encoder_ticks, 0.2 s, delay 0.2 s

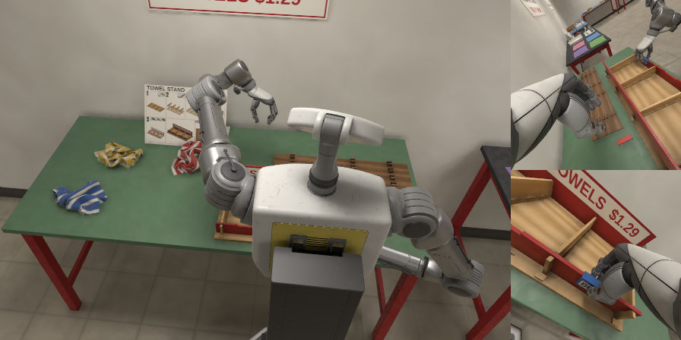R joints 2 43 -63 123 -16 -72 74, 391 -177 67, 1 0 -100, 100 3 0, 13, tips 16 34 135, 25 63 136, 6 64 135, -11 63 131. L joints 90 40 -128 42 -1 71 84, 743 190 343, -14 -1 -99, -5 100 0, 34, tips 14 -26 134, 25 -76 135, 7 -76 135, -11 -76 132. Torso joints 904. Base. Camera -608 98 1363, 71 6 -70, 10 -99 1
2068,2533,1332,3453,1862,1230,2886,13,16,34,135,25,63,136,6,64,135,-11,63,131,3075,2500,596,2523,2038,2855,3004,34,14,-26,134,25,-76,135,7,-76,135,-11,-76,132,904,0,0,2048

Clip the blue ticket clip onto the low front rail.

2068,2536,1333,3463,1865,1222,2883,16,16,32,134,25,64,136,6,65,135,-11,65,132,3075,2500,596,2524,2038,2855,3004,34,15,-26,134,25,-76,135,7,-75,135,-11,-77,132,904,0,0,2048
